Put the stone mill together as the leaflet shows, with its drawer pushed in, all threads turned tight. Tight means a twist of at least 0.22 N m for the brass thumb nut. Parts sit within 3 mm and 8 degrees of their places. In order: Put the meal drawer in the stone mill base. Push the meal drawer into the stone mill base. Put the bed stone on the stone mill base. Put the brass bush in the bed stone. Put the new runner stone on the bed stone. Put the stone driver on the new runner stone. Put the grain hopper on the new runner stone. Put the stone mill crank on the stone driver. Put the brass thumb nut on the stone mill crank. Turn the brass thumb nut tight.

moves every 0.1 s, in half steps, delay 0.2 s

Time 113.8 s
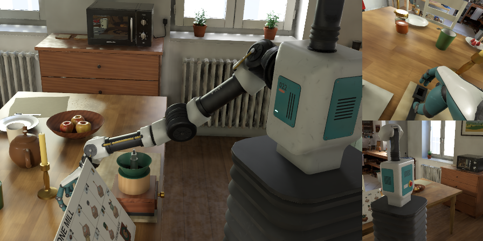C524 R412719542512594467401513500048t515515624i524578625m507578625r490541566l478539559e501637544

hold
Rt500505500i500495500m500495500
hold
R506494499m500495500
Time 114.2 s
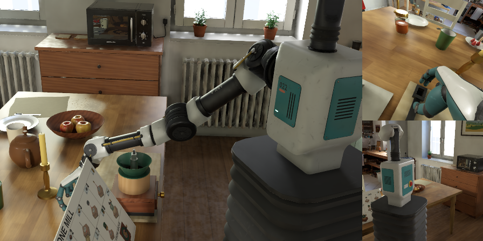C524 R412719542512594467401513500048t515515624i524578625m507578625r490541566l478539559e501636544

Rt500504500i500496500m500495500
Ri500496500m500495500
Rt500503500i500496500m500499499
Rt500503500i500496500m500500499
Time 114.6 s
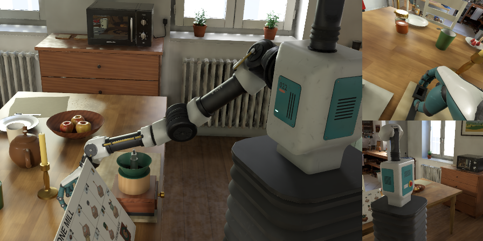C524 R412719542512594467401513500037t515521624i524572625m507573626r490541566l478539559e502637544

Rt500503500i500496500
Rt500504500i500496500
Rt501500500i500499500
Rt501507499i499496499m499495499r500500499l501500499
Rt501515497i499492498m499491498r500500497l501500497
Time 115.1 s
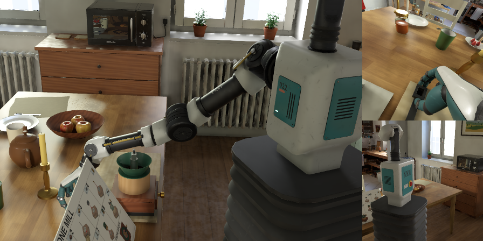C524 R412719542512594467401513500032t515524624i524568626m507574625r490541566l478539559e502637544

Rt501520494i499489497m499489497
Rr500500497
R506490499t502518495i498486496m500488496r500500497l501500498
R507466503500498500500l501501498
R507436508500494500500t504517495r500500497l500500498
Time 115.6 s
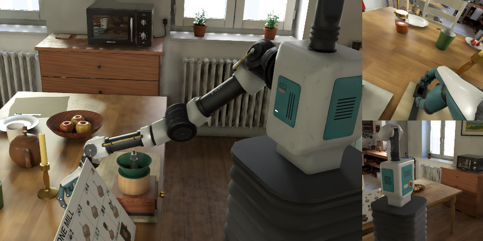C524 R412719542512594467401513500028t514528623i524569626m506572625r490541563l479540557e502637544

R508412521500484500500t505519495m499492498l500500498
R508402533499474498500t505520494i498488497r500501497l500500498
R509402539499468498500
R512406539499464498500m500493498r500501498l500501498
